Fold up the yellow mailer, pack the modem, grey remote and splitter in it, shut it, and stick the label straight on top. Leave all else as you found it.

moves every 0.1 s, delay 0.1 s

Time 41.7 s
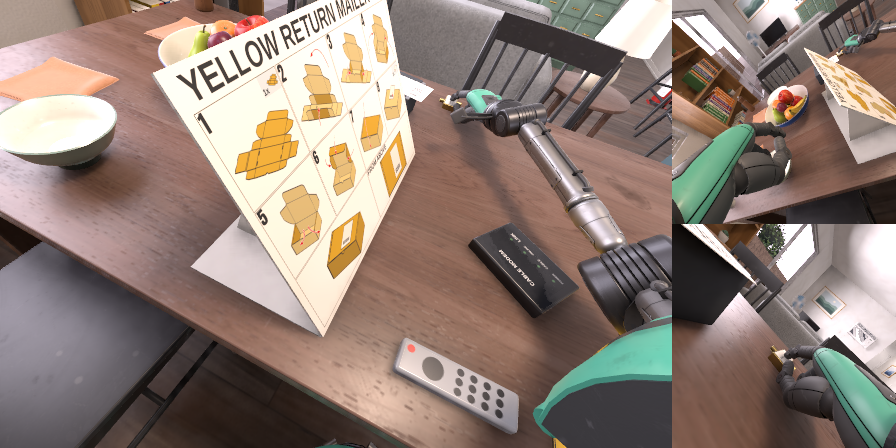C550 R592594416507588547495454589000t532578595i530616619m506540564r490538559l478537555e599564289 L441514280503599513477513403000t533422595i529390622m505460564r490462558l478462554e386531219 E474533

R522508475493500499500i497480507
R522509474493500499500i496479507
R519509473492499499500i496478507
R514509471492498500500i495477507
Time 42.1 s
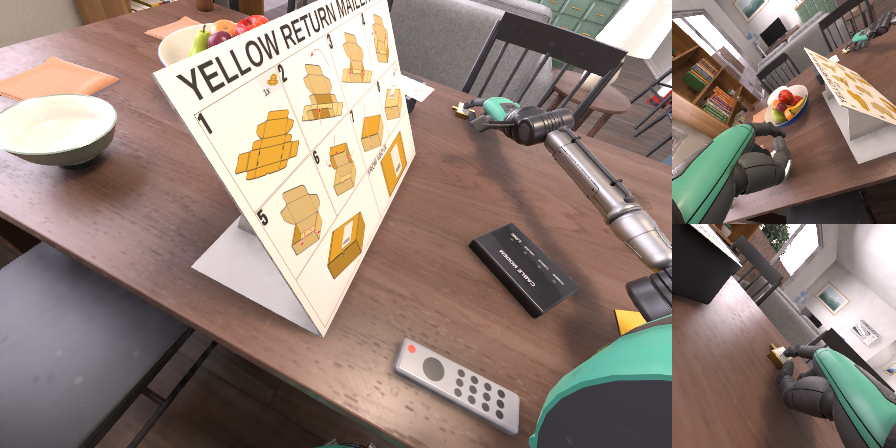C550 R600594407508590543495458590000t532578595i532617618m506540564r490538559l478537555e609559281 L441514280503599513477513403000t533422595i529390622m505460564r490462558l478462554e385531219 E474533

R508509469492496500500i495476507
R501509468492494499500i496475507
R495510467492492499500i497474507
R491510468492491500500i499474506
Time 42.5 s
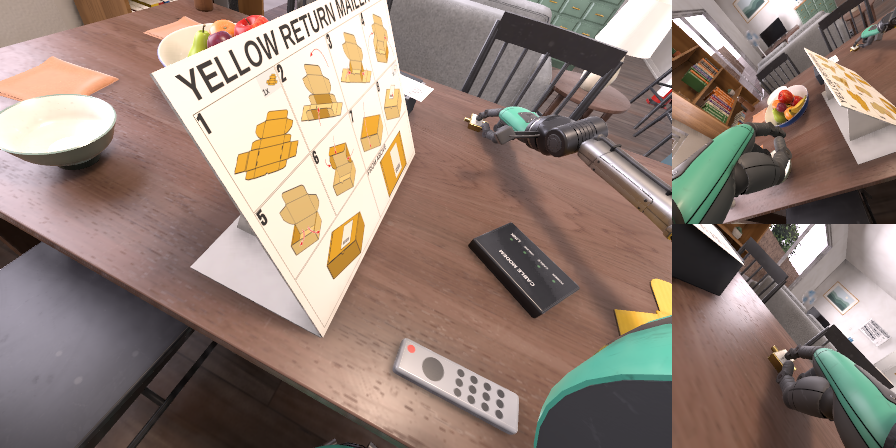C550 R604593396506592539491461592000t532578595i528615619m506540564r490538559l478537555e618552271 L441514280503599513477513403000t533422595i529390622m505460564r490462558l478462554e385531219 E474533

R489510469492490500500i500473506
R488510469492490500500i500473506
R487510469492490500500i501474506
R487510469492490499500i501474506
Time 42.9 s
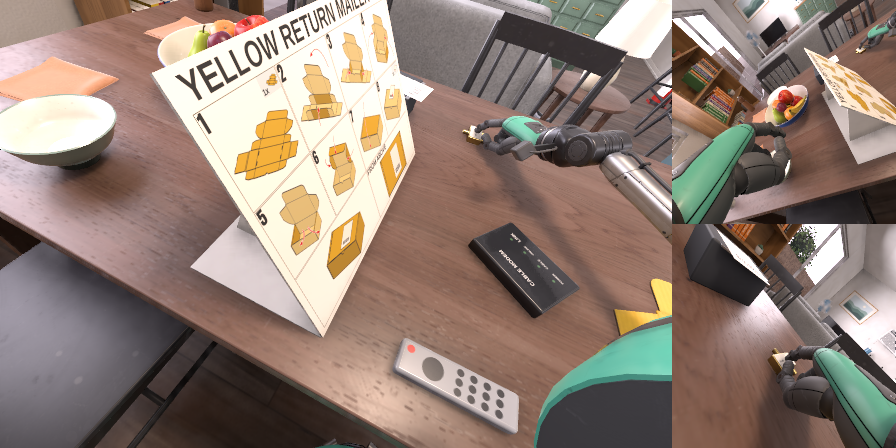C550 R600592382499593536478465591000t532578595i525611621m506540564r490538559l478537555e620556261 L441514280503599513477513403000t533422595i529390622m505460564r490462558l478462554e385531219 E474533

R487510469492489499500
R487510469492489499500i502477505
R487510470492488498500
R487509470491488498500i503479504
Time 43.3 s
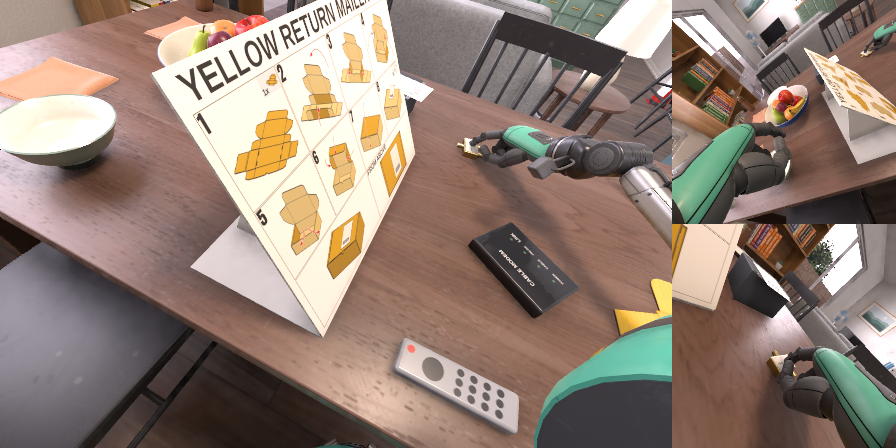C550 R594591370494595532466468588000t532578595i524607622m506540564r490538559l478537555e621561252 L441514280503599513477513403000t533422595i529390622m505460564r490462558l478462554e385531219 E474533

R487508470491488498500
R486508470492488498500i504481504
R486508470492487498500i504482504
R485507470492487498500i505483504
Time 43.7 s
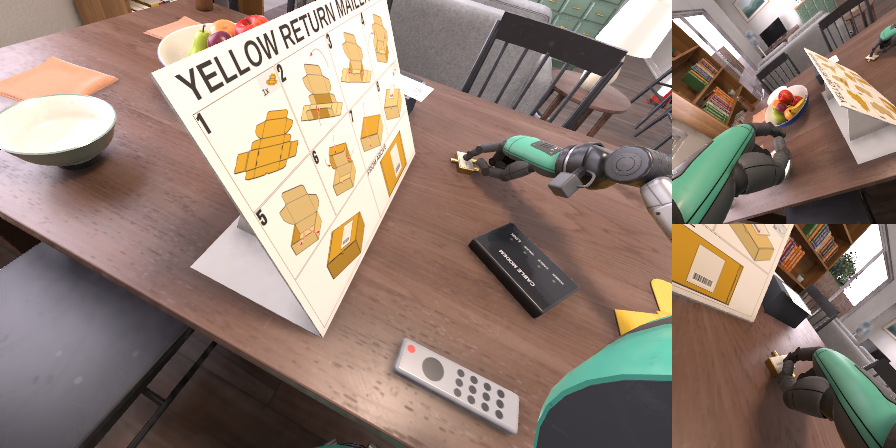C550 R589590358490596526453472584000t532578595i526606623m506540564r490538559l478537555e620563245 L441514280503599513477513403000t533422595i529390622m505460564r490462558l478462554e385530219 E474533

R485507470493487498500
R485507471493487497500
R485506471493487497500i502483503
R485506471494487497500i502484503
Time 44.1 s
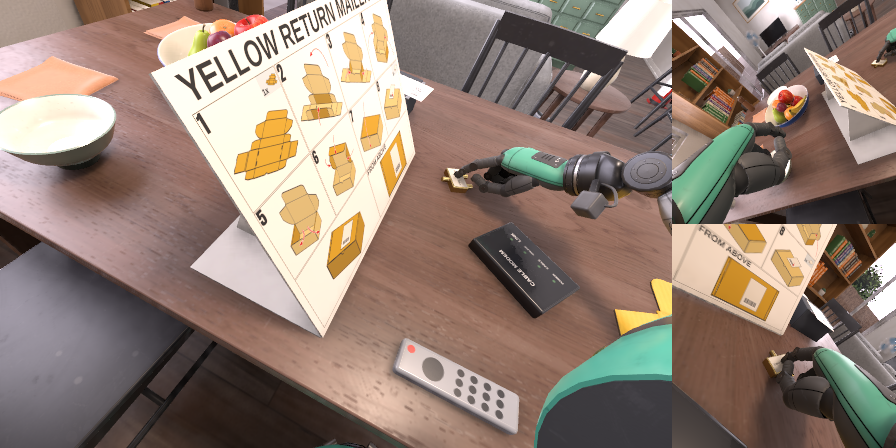C550 R582589346487597520439476576000t532578595i529605623m506540564r490538559l478537555e619565239 L441514280503599513477513403000t533422595i529390622m505460564r490462558l478462554e385530219 E474533

R485506471494486497500i502487502
R484505471494486497500i502489502
R484505471495486496500i501491502
R484505471495486496500i500489502
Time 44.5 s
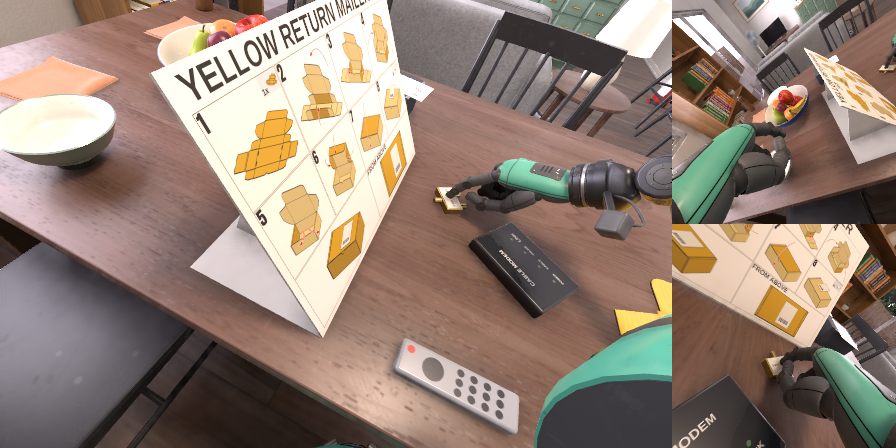C550 R576588334484598514427479565000t532578595i530603624m506540564r490538559l478537555e619565235 L441514280503599513477513403000t533422595i529390622m505460564r490462558l478462554e385530219 E474533

R483505472495486497500i500490502
R483505472495486497500i500491502
R483505472495486496500i501493502
R487505478496489496500i501494502
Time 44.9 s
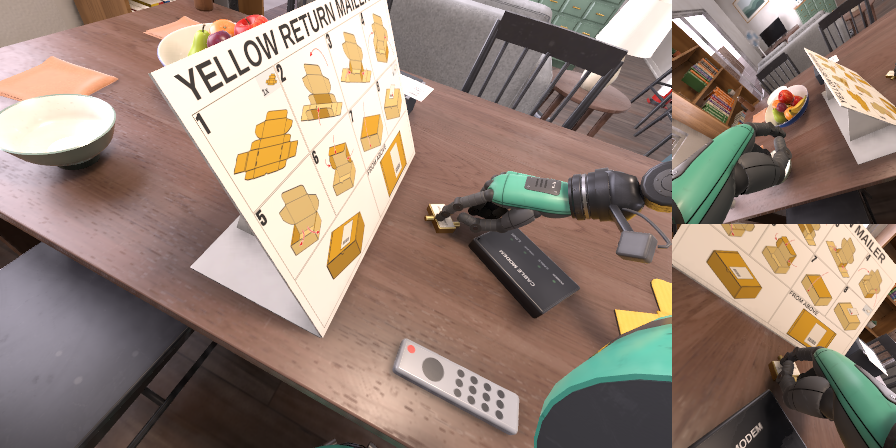C550 R569587322484598507416483551000t532578595i529602624m506540564r490538559l478537555e618566231 L441514280503599513477513403000t533422595i529390622m505460564r490462558l478462554e385530219 E474533

R494505488i501494501
R498506495498497498500i501498500
Ri501499500
R500505499
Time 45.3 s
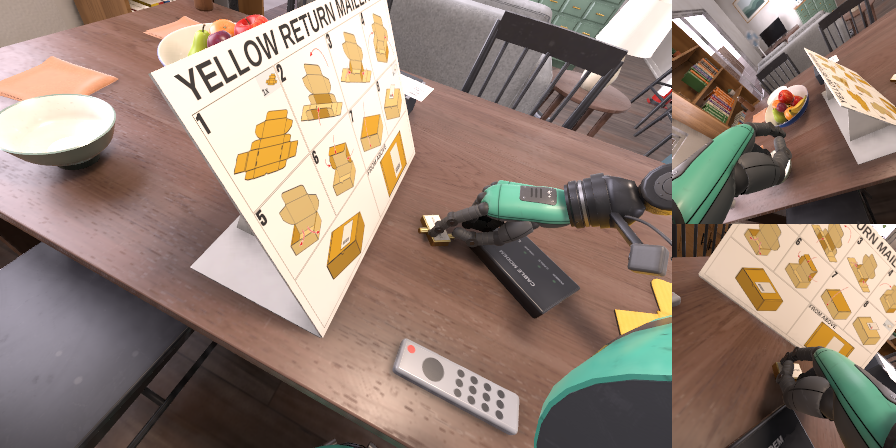C550 R566587316485599504411485544000t532578595i529603623m506540564r490538559l478537555e618565230 L441514280503599513477513403000t533422595i529390622m505460564r490462558l478462554e385530219 E474533

Ri500499501
hold
R500502499i500498501 L500498500
R500495499i500499501e495504503 L501490499e503493500
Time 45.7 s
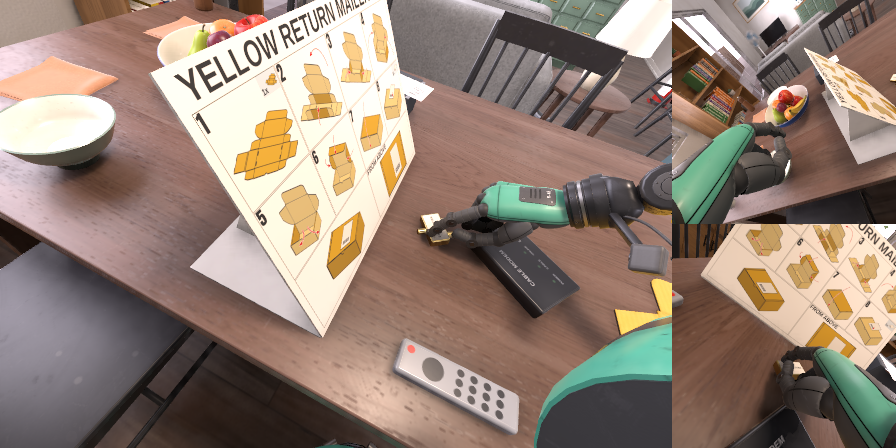C550 R566588316485599504411485543000t532578595i530607622m506540564r490538559l478537555e618565230 L441514280503599513477513403000t533422595i529390622m505460564r490462558l478462554e385530219 E474533

R500484500500500498500e490503504 L501481498501500500500e505485498
R500476500i499501500e491495505 L501474497e507479496
R501476498i499503499e493490504 L501476498e507479496
R500480499i499503498e494488503 L500481501e506481495
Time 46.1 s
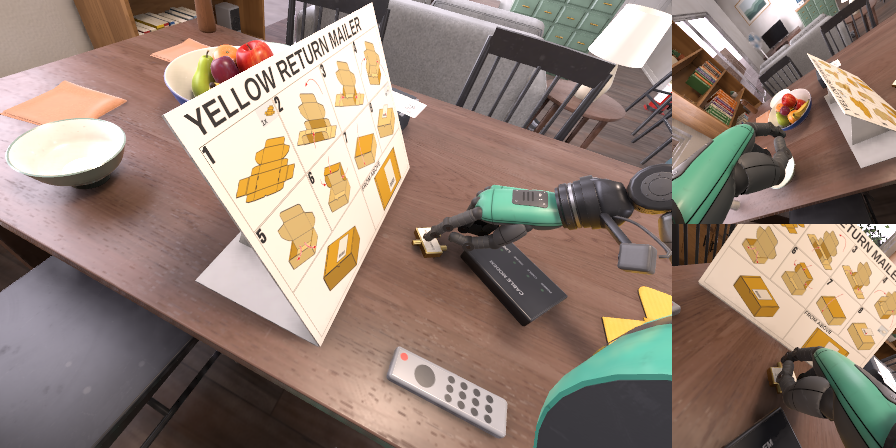C548 R564589320486599504410486542000t532578595i529607623m506540564r490538559l478537555e613574236 L439514283503599514478514403000t533422595i529390622m505460564r490462558l478462554e386533222 E474533

R500487501e495489502 L498489504499500500500e505487494
R500496501499500499500i500501499e495496502 L498498504e503496498
Re496501501
L500502501
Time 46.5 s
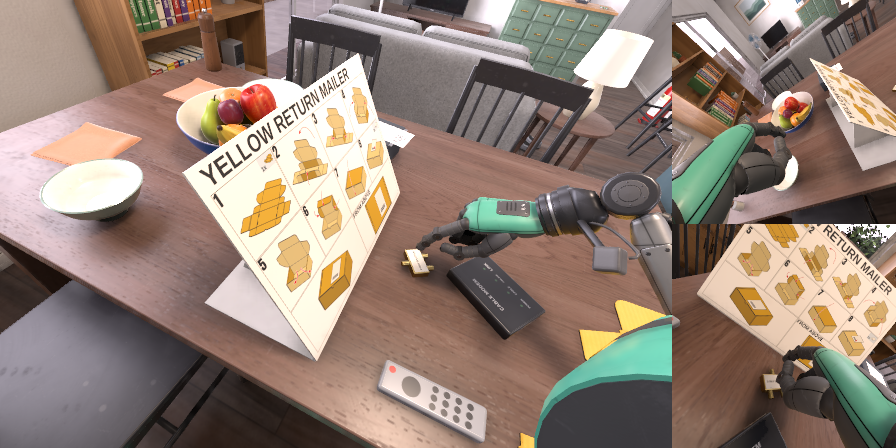C546 R561594325487599503410487541000t532578595i528609621m506540564r490538559l478537555e609581242 L437519288503599513478513403000t533422595i529390622m505460564r490462558l478462554e386538224 E474533

L500499500500500500500
hold
hold
B493500496
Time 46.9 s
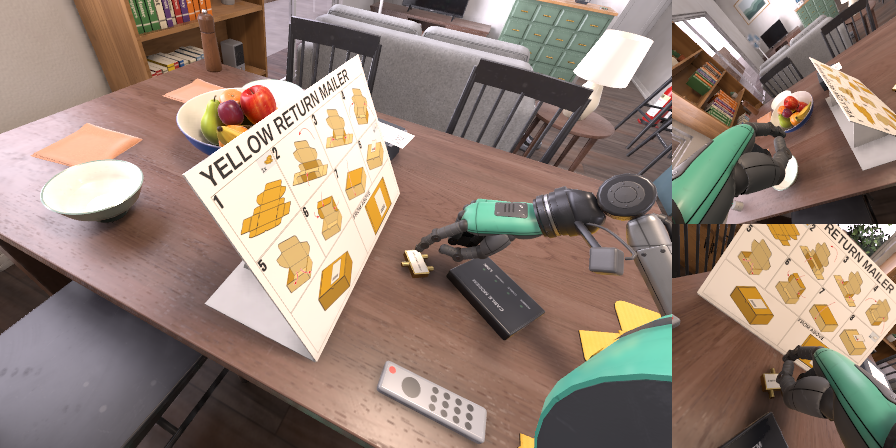C546 R561595325487599502410487542000t532578595i529609621m506540564r490538559l478537555e608581242 L437520288503599513478513403000t533422595i529390622m505460564r490462558l478462554e386538224 E474533

B480501490
R501499498 B465502482
B453502476
B445503473
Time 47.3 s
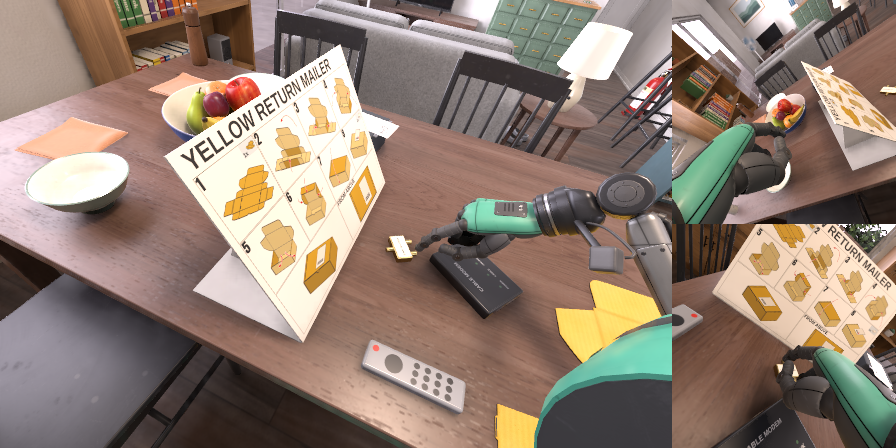C546 R561595324487599502410488542000t532578595i529610621m506540564r490538559l478537555e609581241 L437520288503599512478512403000t533422595i529390622m505460564r490462558l478462554e387538222 E474533

B443503471
B445503472
B452503475
B463503481
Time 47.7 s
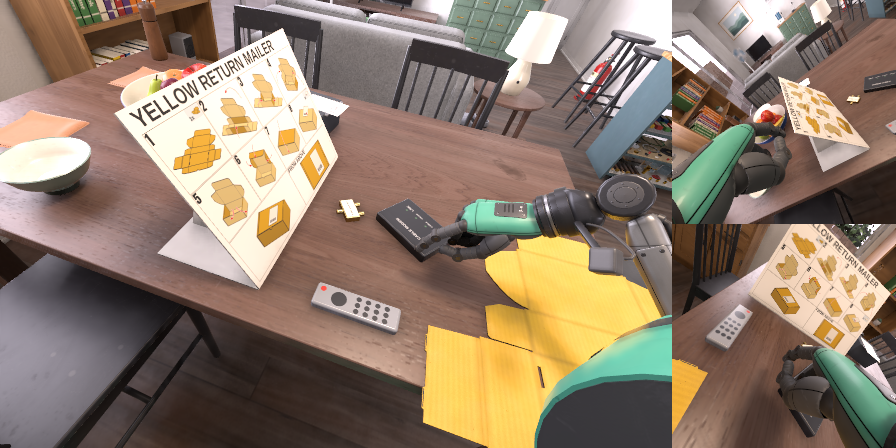C546 R561595325487599503410487542000t532578595i529609621m506540564r490538559l478537555e607582246 L437520288503599513478513403000t533422595i529390622m505460564r490462558l478462554e384538225 E474533

B477501488
B490500495
B497497498
B495492497
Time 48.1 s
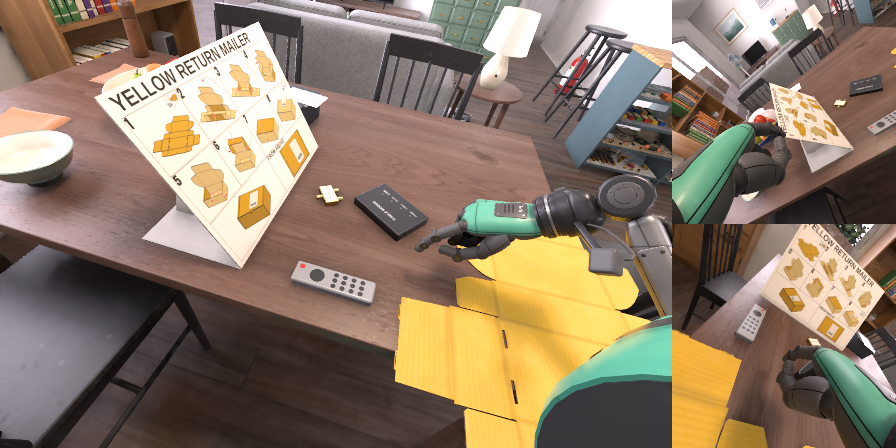C545 R561594325487599503410487542000t532578595i529609621m506540564r490538559l478537555e608582243 L437520288503599513478513403000t533422595i529390622m505460564r490462558l478462554e385538225 E474533

B490487495
B485483493
B481478491
B477473489
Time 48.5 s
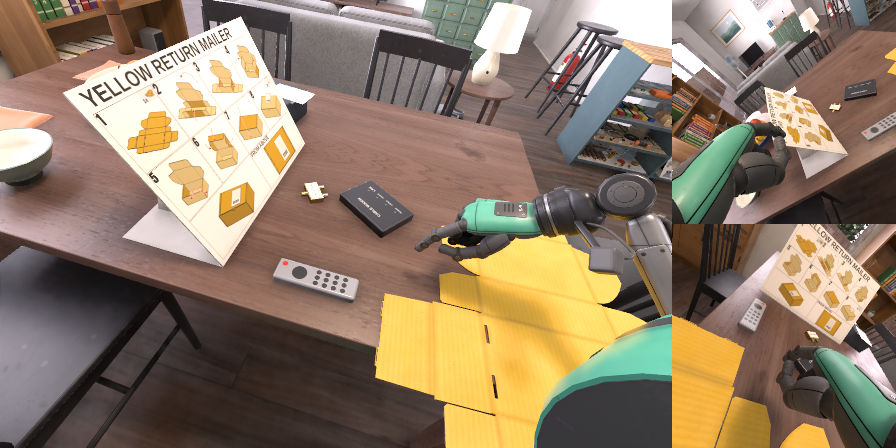C546 R561594325487599503410487542000t532578595i529609621m506540564r490538559l478537555e607581243 L437520288503599513478513403000t533422595i529390622m505460564r490462558l478462554e384538224 E474533

B475470487
B472467486
B470464485
B468462484
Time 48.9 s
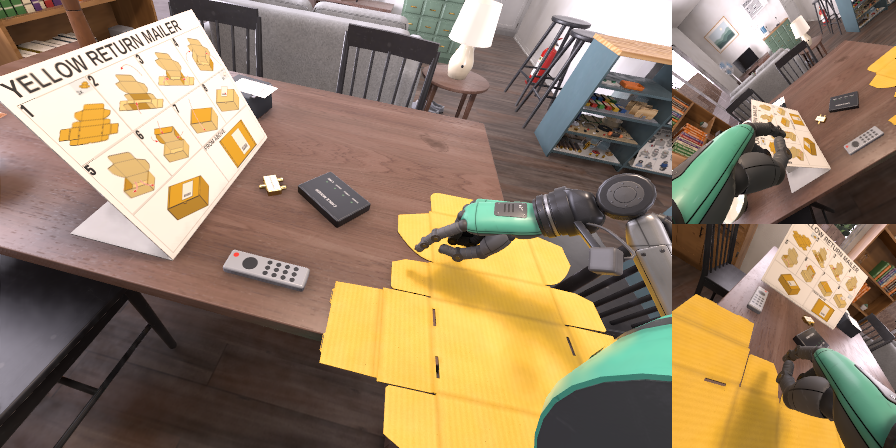C546 R561595325487599502410487542000t532578595i529609621m506540564r490538559l478537555e606581243 L437520288503599513478513403000t533422595i529390622m505460564r490462558l478462554e383538223 E474533

B467460483
B465459483
B465459483
B465459483
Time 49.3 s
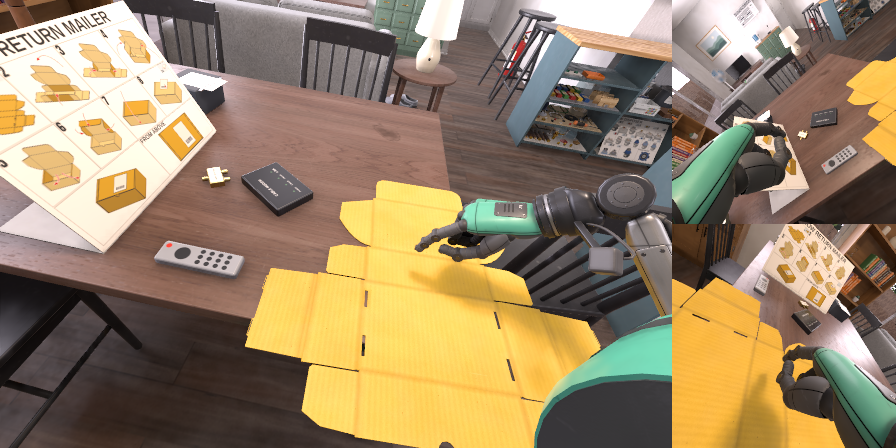C546 R561595325487599502410487542000t532578595i529609621m506540564r490538559l478537555e605581243 L437520288503599513478513403000t533422595i529390622m505460564r490462558l478462554e383538223 E474533

B466460483
B467461484
B469463484
B471466485
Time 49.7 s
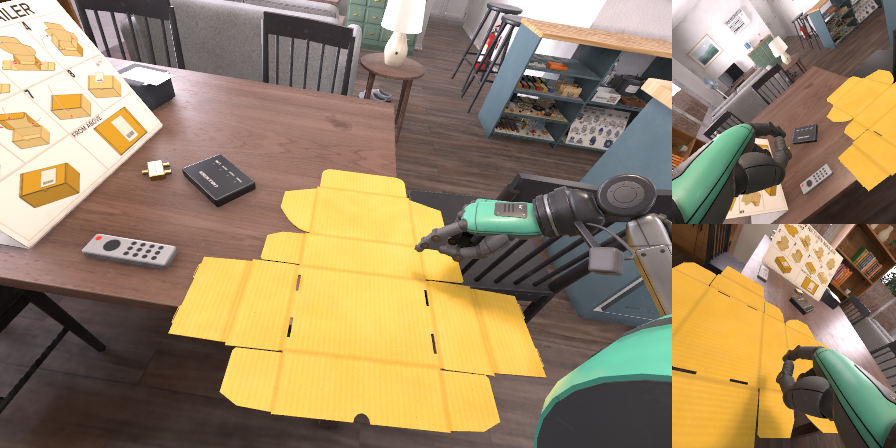C546 R561595325487599503410487542000t532578595i529609621m506540564r490538559l478537555e605581243 L437520288503599513478513403000t533422595i529390622m505460564r490462558l478462554e383538224 E474533

B474469487
B477472489
B480476490
B484481492
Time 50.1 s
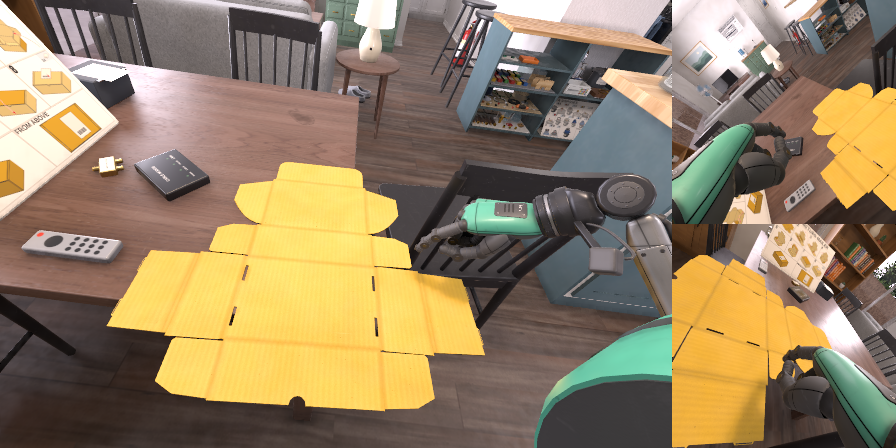C546 R561595325487599503410487542000t532578595i529609621m506540564r490538559l478537555e606581243 L437520288503599513478513403000t533422595i529390622m505460564r490462558l478462554e384538224 E474533

B488486494
B492490496
hold
hold
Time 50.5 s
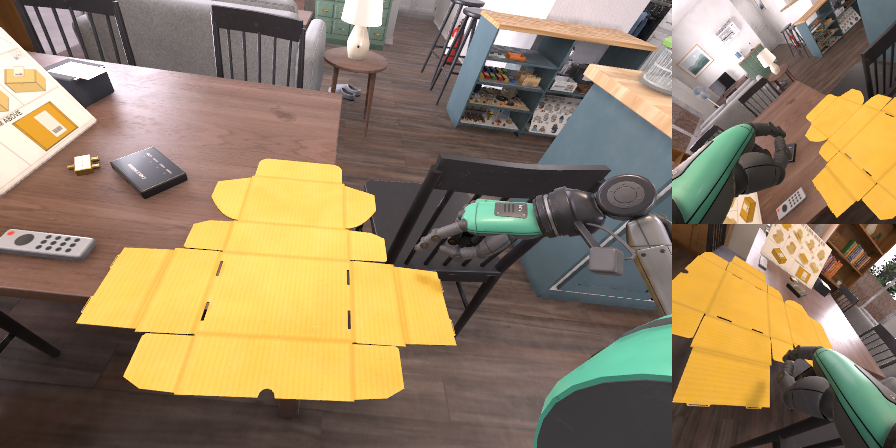C546 R561595325487599503410487542000t532578595i529609621m506540564r490538559l478537555e608581242 L437520288503599513478513403000t533422595i529390622m505460564r490462558l478462554e386538224 E474533

hold
hold
hold
hold
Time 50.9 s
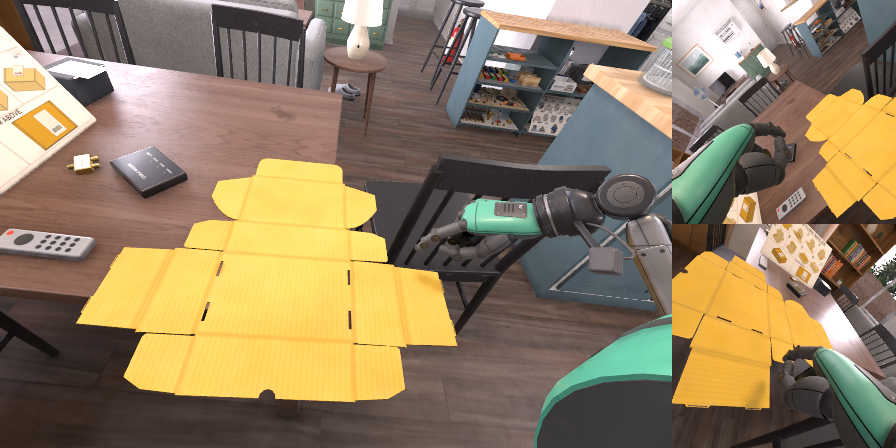C546 R561595325487599503410487542000t532578595i529609621m506540564r490538559l478537555e609581242 L437520288503599513478513403000t533422595i529390622m505460564r490462558l478462554e386538224 E474533

hold
hold
R502506506502498506500 L510516509501500500500
R505511511505497513500 L522533518502500500500
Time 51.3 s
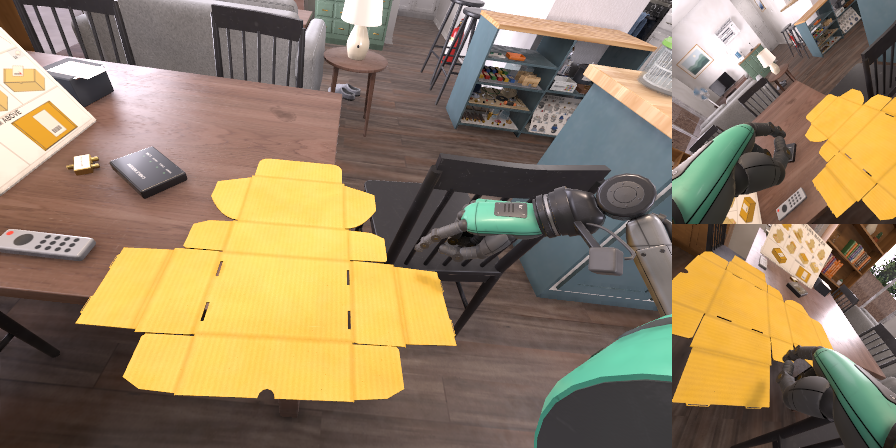C546 R561595325487599503410487542000t532578595i529609621m506540564r490538559l478537555e608581242 L437520288503599513478513403000t533422595i529390622m505460564r490462558l478462554e386538224 E474533

R506514514506496515500 L527540523502500499500
R505514515506496515500 L527539523502500499500
R503514515505496515500 L526539522502500499500
R503513514505496515500 L525538521502500500500
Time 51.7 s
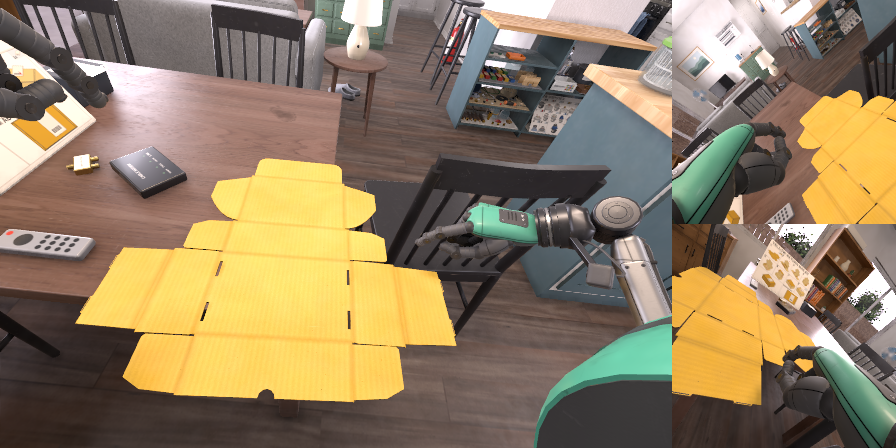C546 R562600330467594509413466535000t532578595i529610621m506540564r490538559l478537555e603587242 L447536297504599515478515404000t533422595i529390622m505460564r490462558l478462554e388546227 E474533

R503513514506497515500 L525538521503500500500
R502513514506497515500 L526539521
R502513514505496515500 L526540519502499499500
R502513515505496515500 L527541516503499499500
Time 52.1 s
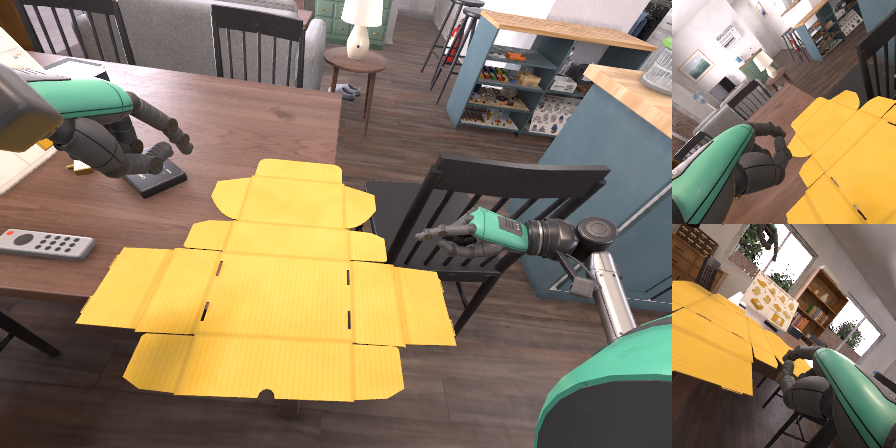C546 R562606338443581514423441525000t532578595i529610621m506540564r490538559l478537555e597591247 L460555307504598518479518404000t533422595i529390622m505460564r490462558l478462554e393555231 E474533

R501513515505496515500 L527542510503500499500
R500512515505496514500 L527542502503500499500
R500511515506496514500 L526542493503500500500
R499511514506497514500 L525541485503500500500
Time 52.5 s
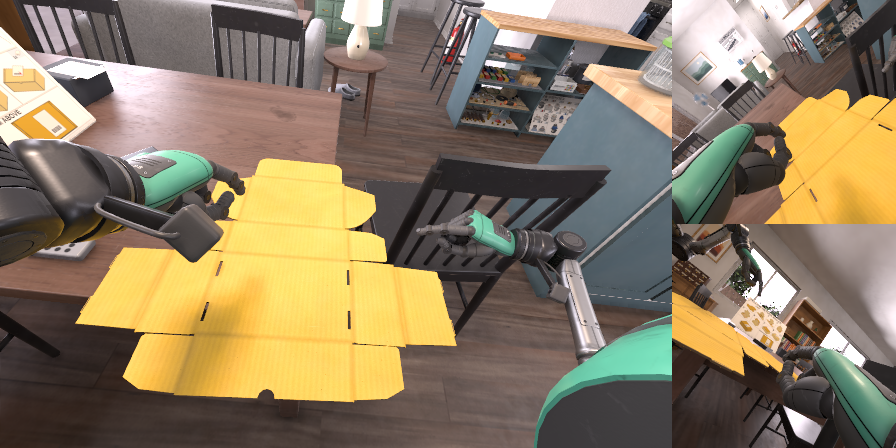C546 R562611345425565515437424516000t532578595i529610621m506540564r490538559l478537555e592594257 L472573310506597522479522405000t533422595i529390622m505460564r490462558l478462554e399565233 E474533

R499507509503498509500 L523540478502500499500e504520485
L521538473502500499500
L520537470
L518537472501500500500
